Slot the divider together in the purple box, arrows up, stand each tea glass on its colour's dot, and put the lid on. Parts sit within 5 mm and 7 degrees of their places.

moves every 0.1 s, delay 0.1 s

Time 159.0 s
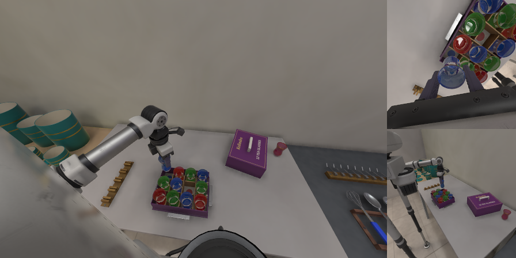C541 R469618332501600500561499420050e421570257

R500531500
R500533500
R500533500
R500528500
R500522500
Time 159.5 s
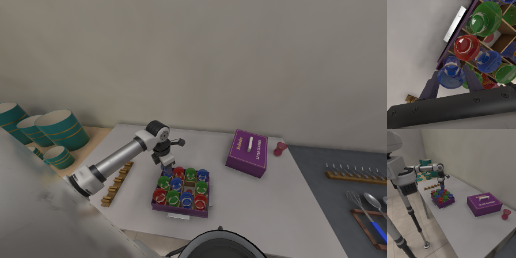C541 R469634332501600499561499421050e420577257

R500515500
R499511500501500500510
R500506500501500500508
R500502500
hold
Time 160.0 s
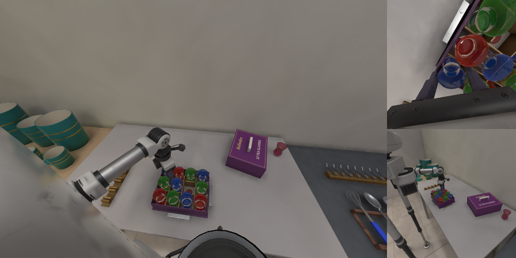C541 R469640332500600501561500421060e420581256

hold
hold
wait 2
R500490500
R502479500
R509468502
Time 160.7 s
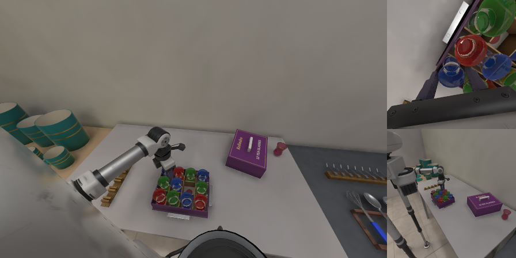C541 R469638332501600501561500421058e420580256

R520466505499500500514
R536476509e508489534
R549489512
R557497513500500500500
R558497514
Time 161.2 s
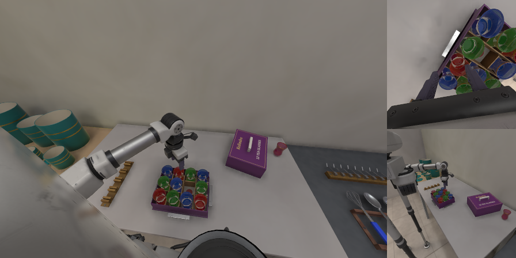C541 R485626336500600500561499421065e423574268

R558497514
R557497515
R557497515
R557497514
R557497514
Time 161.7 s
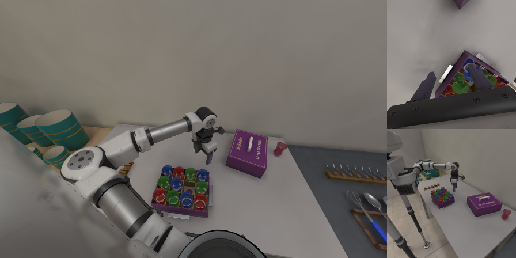C541 R514625343500600500561500421072e436571294

R557497514501500500500
R558497514e544498540
R558497514e546501537
R558497515e549500534
R557498515
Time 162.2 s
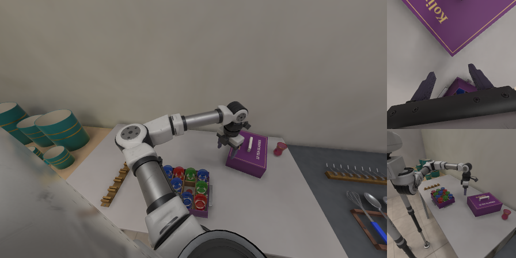C541 R544623350500600500561500421072e458569315

R557498514
R558499514
R558499514
R558500515
R558500515
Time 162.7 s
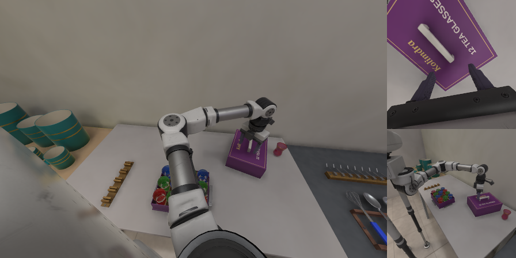C541 R573623357500600499561500421072e485568328

R558500515501500499500
R558502515
R557504515
R557507515
R557508515
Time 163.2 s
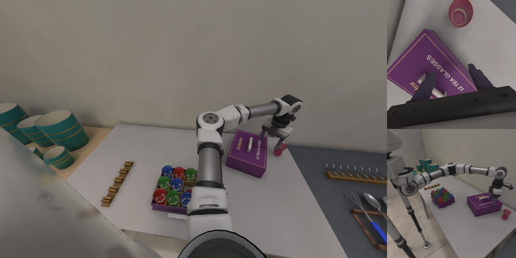C541 R602624364500600499561499421072e515569331

R554509514
R550508513
R538506511
R525504508501500499500
R511502505
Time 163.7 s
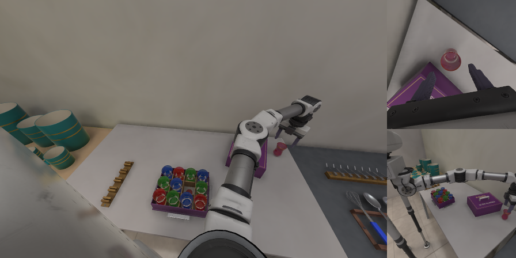C541 R625628370500600499561500421072e547572323

hold
hold
hold
hold
hold
R501500501
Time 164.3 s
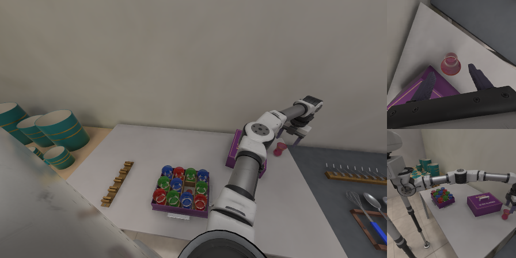C541 R627629371500600500561500421072e551572321

hold
hold
hold
R498509500
R497518500
R497525500
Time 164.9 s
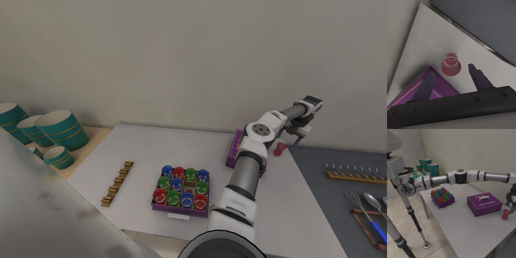C541 R627630371500600500561500421072e552573321

R499524500
R500522499
R500517500
R500510500
hold
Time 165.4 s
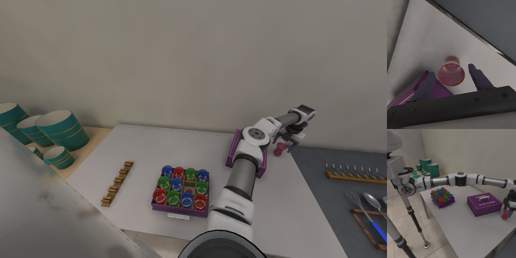C541 R626641371500600500561500421072e550578322

hold
R500500500500500500471
hold
hold
hold
hold
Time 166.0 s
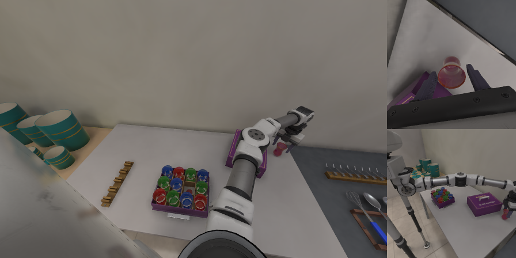C541 R626642371500600500561500421057e550579322

hold
hold
R500500500500500500492
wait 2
R500490500
R499478500
R494464497
R486457494
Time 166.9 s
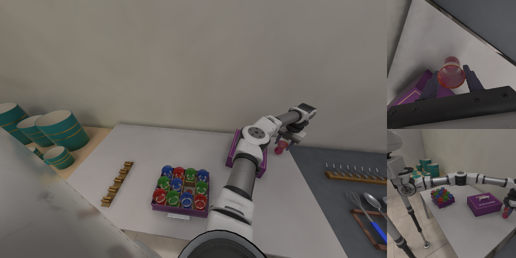C541 R626637371500600500561500421050e550577322

R475455489
R465458485
R457464482
R453470480
R450478478499500501500e442490507
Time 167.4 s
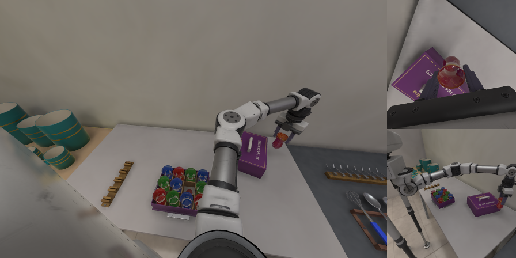C541 R611616364501600501561500421050e531565328

R448483477
R447487477
R446488476
R445493476
R445498476
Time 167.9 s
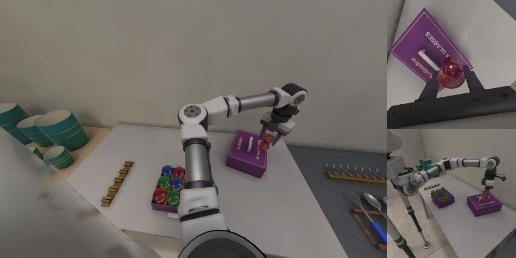C541 R585607353501600501561500421050e501560330

R446502477
R446504476
R446505476
R446506476e447510477
R446507477
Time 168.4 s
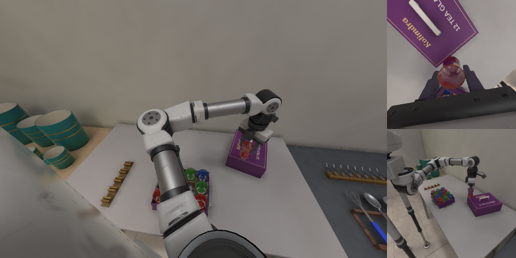C541 R558608341501600501561500421050e473561322

R446507477
R445507477499500501500
R446506476
R446507476
R446507477499500500500
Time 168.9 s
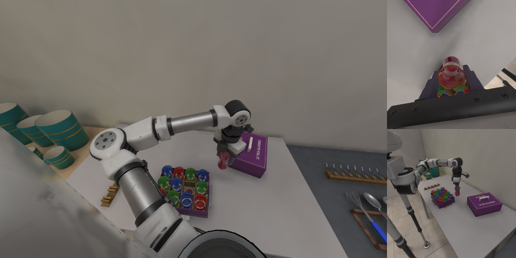C541 R531612329500600501561500421050e447566306

R446507477e459499443
R447506477e462496438
R449505477
R454505480499500500500
R465504485
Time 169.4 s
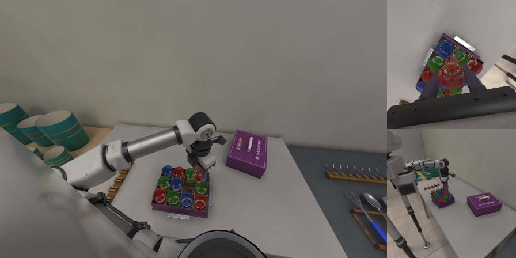C541 R504615318501600501561500421050e427568278

R477503490
R489501495
hold
hold
R500500500
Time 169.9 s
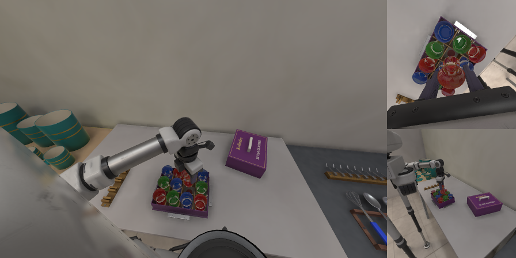C541 R496616314500600500561500421050e422571264

hold
R500504500
R500513500
R499522500
R499529500
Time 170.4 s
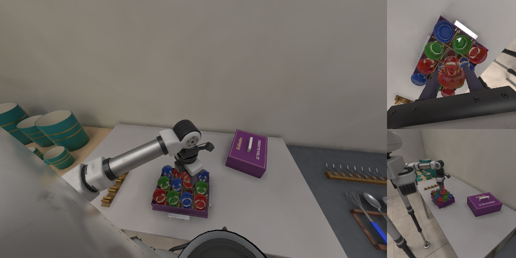C541 R496620314500600500561500421050e422572264

R500532500
R500533500
R500530500
R500524500
R500518500
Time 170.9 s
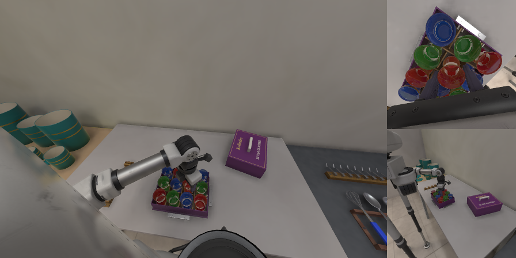C541 R496635314500600500561500421050e422580263

R500513500
R500509500500500499510
R500504500500500499508
hold
hold
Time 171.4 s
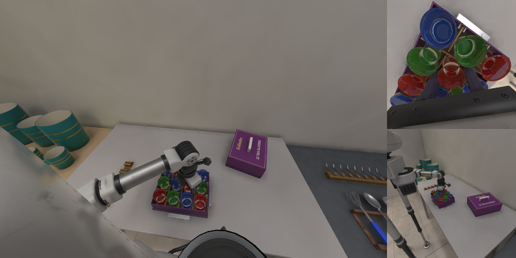C541 R496640315501600500561499421052e422583262

hold
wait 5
R500500499
hold
hold
hold
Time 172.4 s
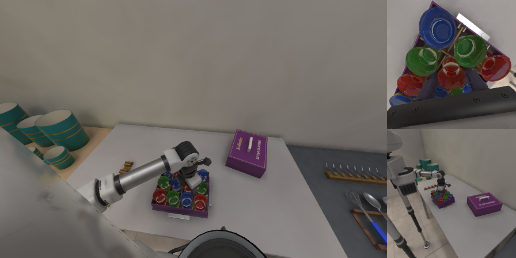C541 R496640314501600500561499421058e422583262

R500491500
R501480501
R506469504500499501500e501487512
R513466508500498501482
R527473517500495500500
R539484525500493500500
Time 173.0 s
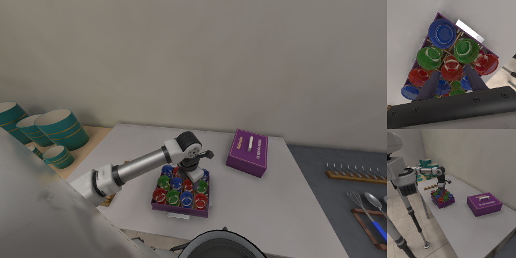C541 R498628316500600500562500421058e423577267

R546493530500492500500
R548495530501492500500
R548494530501492500500
R548494530501492500500e538495551
R547494530500492499500
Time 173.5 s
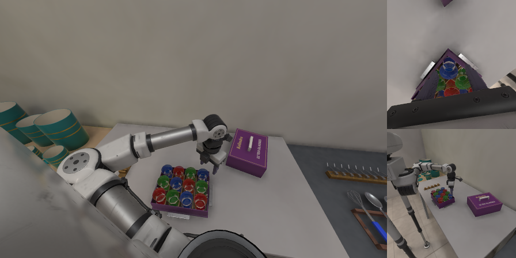C541 R520623329500600500572500430058e437570295

R547494530501492499500
R547495530501492500500
R548494530501492500500
R547494530500492500500
R547493530501492499500
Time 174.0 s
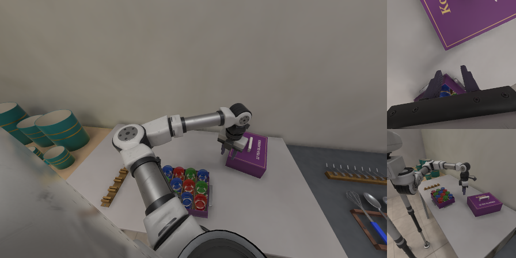C541 R544621344500600500581500441040e459568316

R547493531501493499500
R547494530501493500500
R544495529501493500500
R540495526501493500500
R530495520501494499500
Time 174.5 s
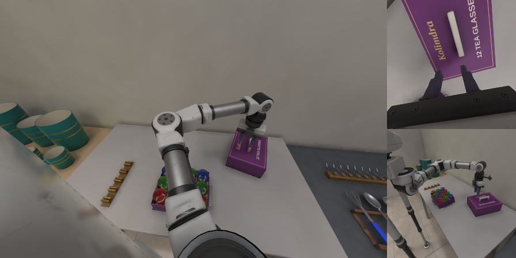C541 R567618359500600500588500452040e483565327

R520497513
R509499507
R503500503500500500500
hold
hold
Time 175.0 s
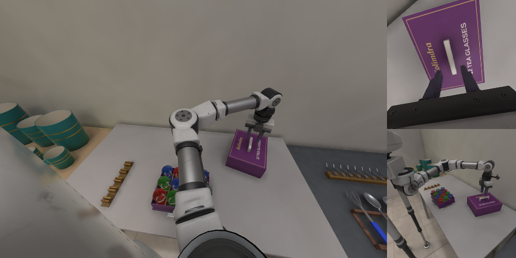C541 R577617365500600500590500457040e494565330

hold
hold
R502509504500499500500
R505519508
R506528509
R505529506
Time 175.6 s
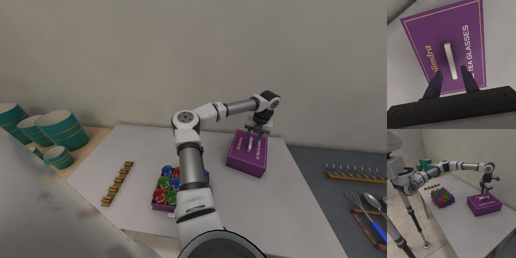C541 R578622367500600500591500458040e495567330

R502526503
R501520501
R500511500
R500504500
hold
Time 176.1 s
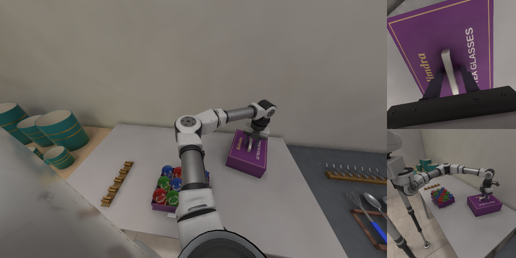C541 R579632368500600500591500458040e497572331

R500500500500500500460
hold
hold
hold
hold
hold
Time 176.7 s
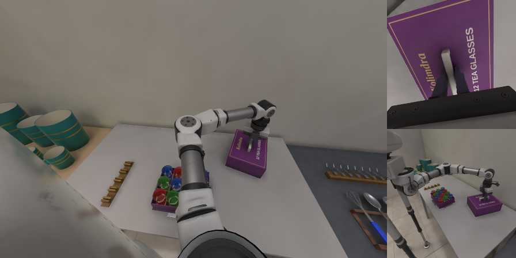C541 R579632368500600500591500458013e497572331

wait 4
R500490500
R498478499500501500500
R488467493500505500500e485487496
R476463486500509500500
R464465479500514500500
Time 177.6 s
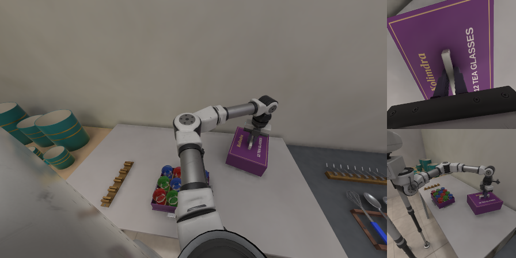C541 R577625367500600500589500455013e495569330

R457469475500517500500
R453475472500519500500
R451479471499519500500
R449485470499520501500
R448490469499521501500
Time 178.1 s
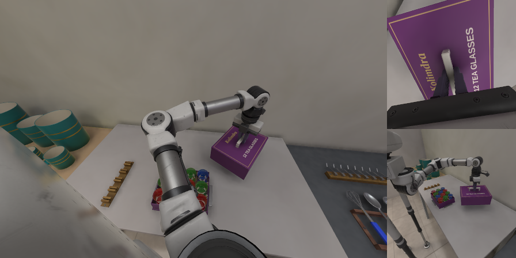C541 R556610355501600501573500432013e472563323

R448495469499521501500
R448499469499521500500e452497463
R448501469499521500500e451496457
R448500468499521500500
R448500469499521500500e458501451
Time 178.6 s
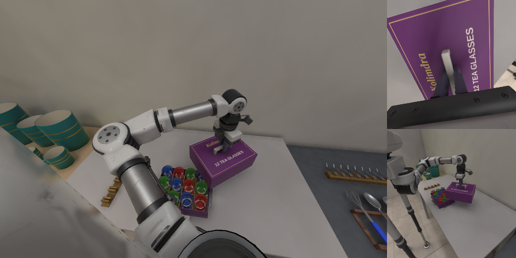C541 R530608340501600501544500410013e448562306

R448500469499521500500e460498445
R448500469500521501500e463502442
R448500469500521501500e468503439
R451500471499520500500e473500437
R455500473499518500500e479502440
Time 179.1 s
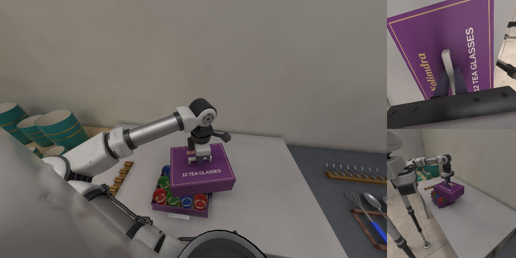C541 R504607325500600501509501400013e428563278

R465499479499514500500e487499452
R476500486499509500500e494492465
R488500494e498490481
R496500498500501500500e500495493
Re500499499
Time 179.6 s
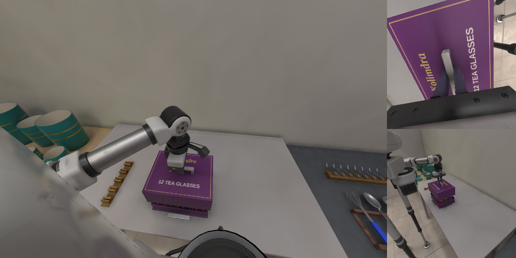C541 R489608315501600500487500401013e422561256

hold
hold
R500501500
R500503500
R500504500
R500505500
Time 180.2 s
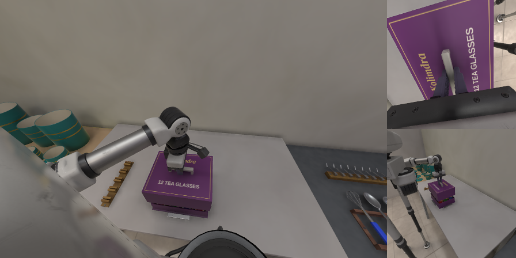C541 R489608315501600500487500401013e422561256

R500506500
R500506500
R500505500
R500505500
R500505500
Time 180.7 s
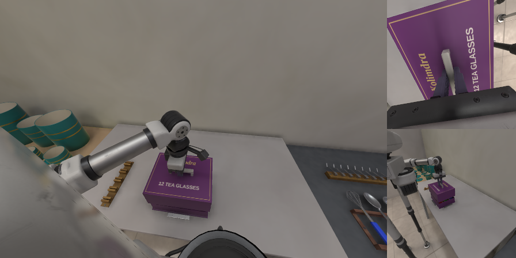C541 R489611315501600500487500401013e421563256

R500506500
R500506500
R500506500
R500505500
R500505500
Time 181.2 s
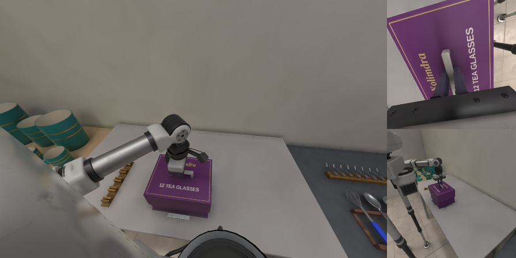C541 R489614315501600500487500401013e421564256

R500505500
R500506500
R500506500
R500505500
R500504500
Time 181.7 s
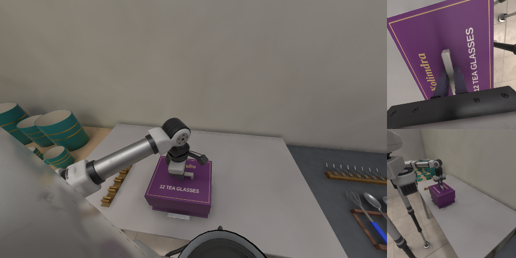C541 R489618315501600500487500401013e421566256

hold
hold
hold
R500507499500501500500
R500515499
R500520500
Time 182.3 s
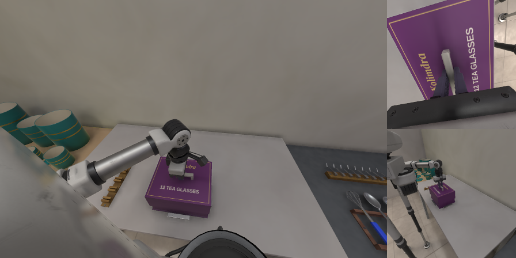C541 R489619315501600500487500401013e421567256

R500520500
R500518499
R500515499
R500512500
R500509500
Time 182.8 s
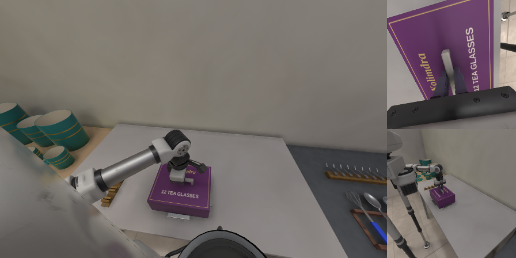C541 R489629315501600500486500401013e420572256

R500505500
hold
hold
R500500500500500500500
hold
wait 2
